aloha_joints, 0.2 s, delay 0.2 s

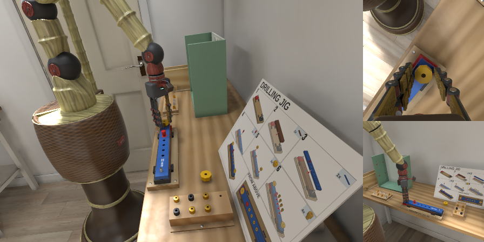R joints 0 -3 46 107 0 31 -146, 447 1 76, -1 0 -100, 56 83 -1, 42. Torso joints 259. Base. Camera 777 -727 488, -29 83 -47, 96 26 -12
[-0.002, -0.052, 0.797, 1.864, -0.005, 0.543, -2.540, 0.32, 0.259, 0.000, 0.000, 0.000]

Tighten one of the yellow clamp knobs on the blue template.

[0.001, -0.052, 0.797, 1.864, -0.001, 0.542, -2.545, 0.17, 0.259, 0.000, 0.000, 0.000]
